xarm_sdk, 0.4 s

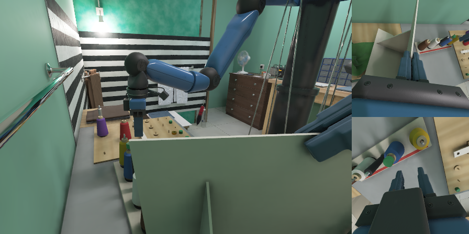R 601 -339 176, 2 -2 -100, -62 -79 0, 33. L 710 133 353, 41 -60 -69, -70 -69 18, 7. Base. Camera 937 132 443, -70 -62 -36, -67 74 2
right.set_servo_cartesian([601.2, -339.2, 175.6, 179.9, -1.8, -38.2])
right.set_gripper_position(299)
left.set_servo_cartesian([710.3, 133.2, 353.2, 165.0, -44.8, -34.9])
left.set_gripper_position(63)
base.move(0.0, 0.0, 0.0)

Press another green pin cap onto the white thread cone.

right.set_servo_cartesian([527.8, -361.6, 152.9, 179.6, -5.2, -68.9])
left.set_servo_cartesian([709.9, 133.0, 354.2, 165.1, -44.8, -34.9])
left.set_gripper_position(0)
